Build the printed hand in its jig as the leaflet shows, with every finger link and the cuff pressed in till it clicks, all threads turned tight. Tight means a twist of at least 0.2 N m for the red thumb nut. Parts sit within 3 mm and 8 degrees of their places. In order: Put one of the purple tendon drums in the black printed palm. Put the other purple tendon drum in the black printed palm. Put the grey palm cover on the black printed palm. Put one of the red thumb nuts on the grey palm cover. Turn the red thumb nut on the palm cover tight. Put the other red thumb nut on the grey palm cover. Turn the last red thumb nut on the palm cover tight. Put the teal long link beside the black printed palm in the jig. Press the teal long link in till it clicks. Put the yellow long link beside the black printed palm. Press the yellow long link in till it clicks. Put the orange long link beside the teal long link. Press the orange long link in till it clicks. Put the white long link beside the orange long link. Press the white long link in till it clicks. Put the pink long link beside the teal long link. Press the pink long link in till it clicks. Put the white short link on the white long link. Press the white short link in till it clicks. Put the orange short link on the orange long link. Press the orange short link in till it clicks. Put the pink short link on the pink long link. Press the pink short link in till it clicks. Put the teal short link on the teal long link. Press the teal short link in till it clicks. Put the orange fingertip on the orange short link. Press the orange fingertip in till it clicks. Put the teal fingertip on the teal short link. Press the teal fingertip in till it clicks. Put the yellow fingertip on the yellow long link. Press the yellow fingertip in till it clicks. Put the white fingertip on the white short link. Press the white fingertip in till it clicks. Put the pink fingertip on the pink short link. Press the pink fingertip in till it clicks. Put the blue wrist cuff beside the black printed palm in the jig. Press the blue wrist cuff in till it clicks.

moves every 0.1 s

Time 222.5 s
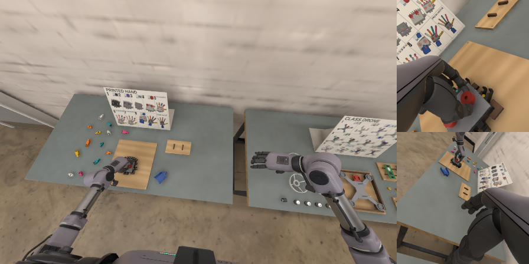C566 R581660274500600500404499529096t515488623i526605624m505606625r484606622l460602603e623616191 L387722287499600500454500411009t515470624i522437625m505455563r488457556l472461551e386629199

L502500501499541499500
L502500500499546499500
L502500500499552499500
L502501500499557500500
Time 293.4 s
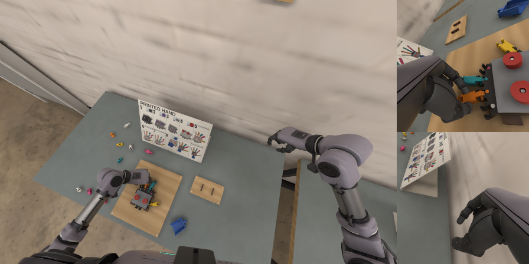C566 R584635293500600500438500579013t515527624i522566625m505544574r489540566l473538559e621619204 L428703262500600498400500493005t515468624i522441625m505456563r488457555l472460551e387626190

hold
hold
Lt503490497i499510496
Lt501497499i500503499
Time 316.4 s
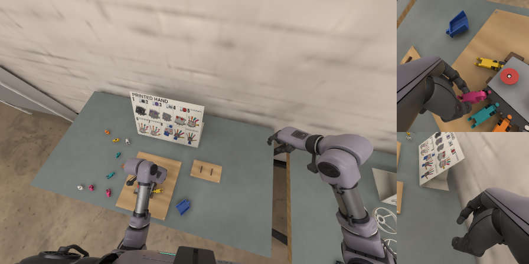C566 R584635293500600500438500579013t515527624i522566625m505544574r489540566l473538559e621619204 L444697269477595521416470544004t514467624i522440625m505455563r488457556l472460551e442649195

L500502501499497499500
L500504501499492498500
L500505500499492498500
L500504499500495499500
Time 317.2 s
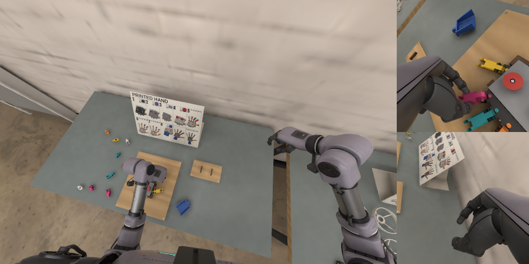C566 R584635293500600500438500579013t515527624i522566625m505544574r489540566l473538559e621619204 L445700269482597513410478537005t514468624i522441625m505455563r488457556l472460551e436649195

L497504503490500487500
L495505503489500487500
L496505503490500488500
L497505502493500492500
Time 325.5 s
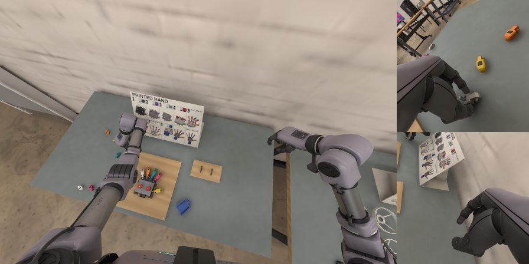C566 R584635293500600500438500579013t515527624i522566625m505544574r489540566l473538559e621619204 L385705323500600500578500563008t515471625i522439626m505457575r489460566l473462560e428635263

Lt500495500i499506500
Lt501498499i500504499
Lt501492497i499509496m500500498r500500499l500500499
Lt502487495i499513494m500500497r500500497l500500497
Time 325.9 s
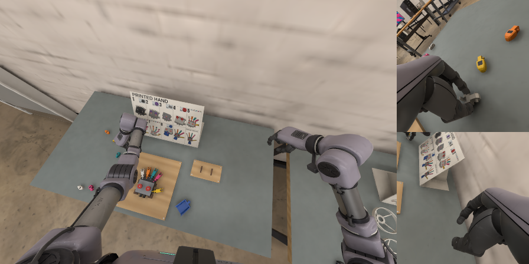C566 R584635293500600500438500579013t515527624i522566625m505544574r489540566l473538559e621619204 L385705323500600500578500563006t514470624i521442626m505457574r489460565l473462559e428635263

L500498500t502484495i499514494m500500497
L500490500m500500497r500500497
L500481500500501500500t503486496m500500497r500500497l500500498
L502474497500508499500m500500497l500500498
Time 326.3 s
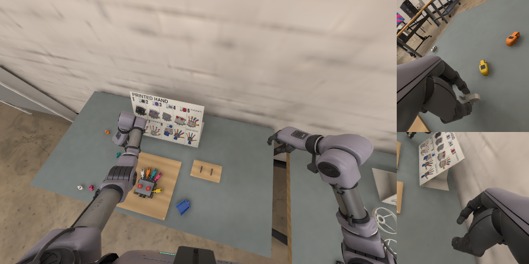C566 R584635293500600500438500579013t515527624i522566625m505544574r489540566l473538559e621619204 L385701323500600500578500562004t513469624i521442625m505457570r489460562l473462557e427636261

L505473493500517498500m500500497r500500497l500500498
L509480487500528497500m500500497r500499497l500500498
L512490484500537496500
L515497482500544496500t504486496m500500497r500499498l500499498
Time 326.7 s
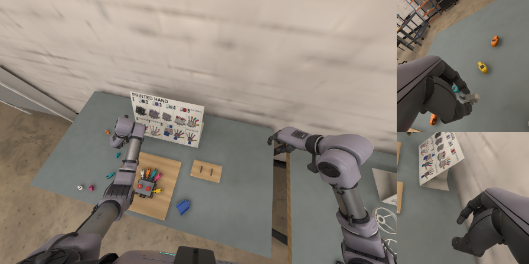C566 R584635293500600500438500579013t515527624i522566625m505544574r489540566l473538559e621619204 L389692317505600499598496521005t513469624i521442625m505457566r488459558l473462554e424644244

L515500481500546496500
L515500481499547496500m500500497r500499498l500499498
L515500481498547496500
L516500482498547496500
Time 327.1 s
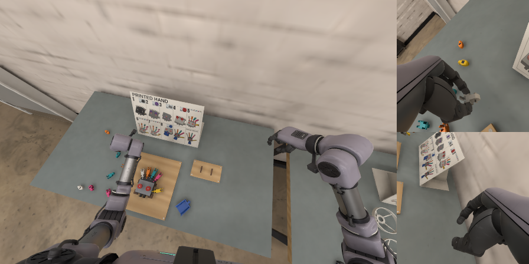C566 R584635293500600500438500579013t515527624i522566625m505544574r489540566l473538559e621619204 L396692309507599493589490455005t514469624i521442625m505457563r488458556l472461552e418648222

L516500482497547496500m500498499r500499500l500499499
L516500482496547496500
L516500482496548497500
L517500482496547498500
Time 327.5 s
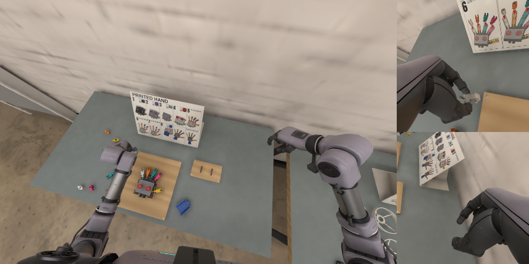C566 R584635293500600500438500579013t515527624i522566625m505544574r489540566l473538559e621619204 L403692301502599483540484410006t514469624i521442625m505455562r488457556l472460551e407644207

L517500482496546498500
L517500482496546499500
L517500481496547500500
L518500481496548500500
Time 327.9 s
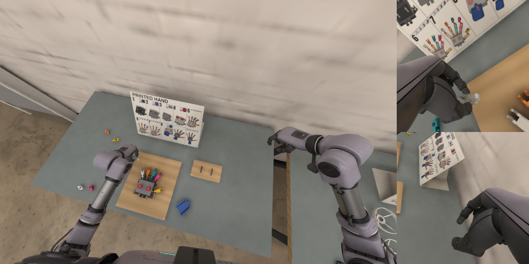C566 R584635293500600500438500579013t515527624i522566625m505544574r489540566l473538559e621619204 L409691293488597480476478406006t514469624i521442625m505455562r488457556l472460551e397637200

L518500481496547501500
L517500480496547502500
L517502480496546503500
L514507484497538502500
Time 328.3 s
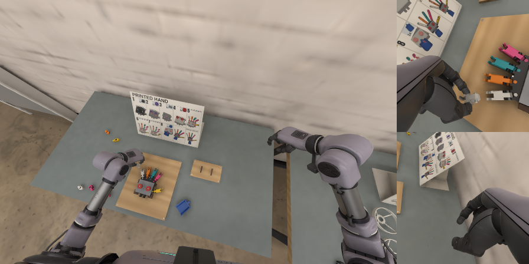C566 R584635293500600500438500579013t515527624i522566625m505544574r489540566l473538559e621619204 L416692285473596489424471442006t514469624i521442625m505455562r488457556l472460551e394635200

L511512488498530501500
L506514492499518501500
L503514496500508500500
L501509499499502500500
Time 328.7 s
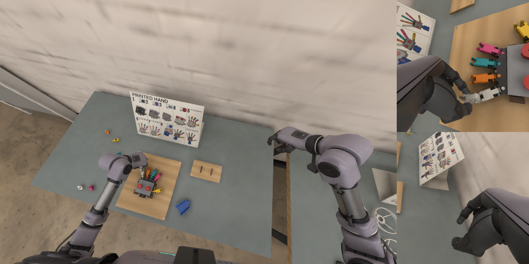C566 R584635293500600500438500579013t515527624i522566625m505544574r489540566l473538559e621619204 L418697282470595495413470461006t514469624i521442625m505455563r488457556l472460551e399638199

hold
L500500500500500500500
hold
hold
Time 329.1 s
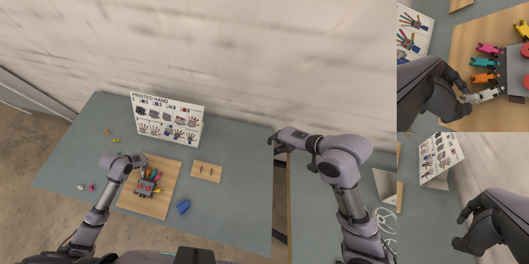C566 R584635293500600500438500579013t515527624i522566625m505544574r489540566l473538559e621619204 L418697282470595494413470461006t514469624i521442625m505455563r488457556l472460551e400639199

L499504500501496499500
L499507500501494499500
L499506499501495499500t505485496
L501503500
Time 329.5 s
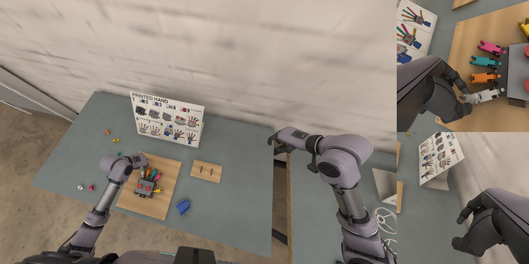C566 R584635293500600500438500579013t515527624i522566625m505544574r489540566l473538559e621619204 L418699282471596494415472456006t514469624i521442625m505455563r488457556l472460551e400639198

L501501501
L502501501501500497500
L500502500502500491500
L496503499503500485500
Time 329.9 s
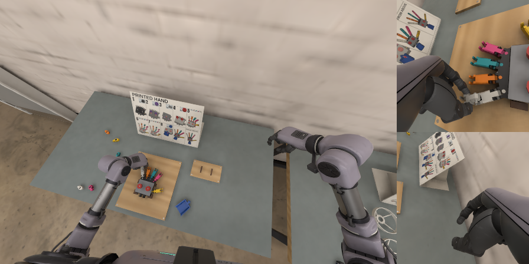C566 R584635293500600500438500579013t515527624i522566625m505544574r489540566l473538559e621619204 L418700283479598495413479455006t515469624i521442625m505455563r488457556l472460551e397637198

L495504498503500482500
L495505499503500483500
L496505499502500488500
L498505499502500492500
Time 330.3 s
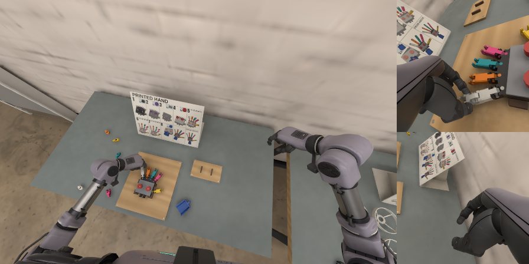C566 R584635294500600500438500579013t515527624i522566625m505544574r489540566l473538559e621619204 L417702282499600499411499455006t515469624i521442625m505455563r488457556l472460551e384627199

hold
L500502500
hold
L500500500
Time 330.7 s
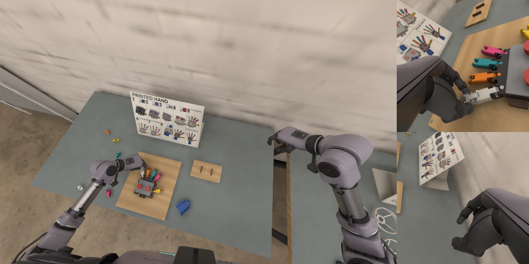C566 R584635293500600500438500579013t515527624i522566625m505544574r489540566l473538559e621619204 L417703282502600500411501455006t515469624i521442625m505455563r488457556l472460551e383626199

hold
Lt501493498i499507498
Lt499500500i500501500
Lt500501500i500499500
